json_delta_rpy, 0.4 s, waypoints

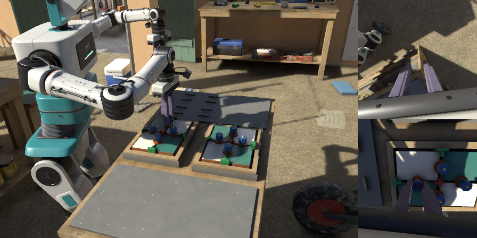R 445 -78 72, -1 1 -100, -40 -92 -1, 24. L 377 411 126, 0 0 -100, 60 80 0, 29. Camera 556 -1146 659, -6 87 -48, 100 4 -4

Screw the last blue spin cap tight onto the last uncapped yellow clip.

{"right": {"position": {"x": 0.3, "y": 0.2, "z": 0.0}, "rotation": {"roll": -0.1, "pitch": 0.1, "yaw": -50.8}, "grip": 0.00}, "left": {"position": {"x": 0.2, "y": -0.1, "z": -0.1}, "rotation": {"roll": 0.0, "pitch": 0.0, "yaw": 0.1}}}
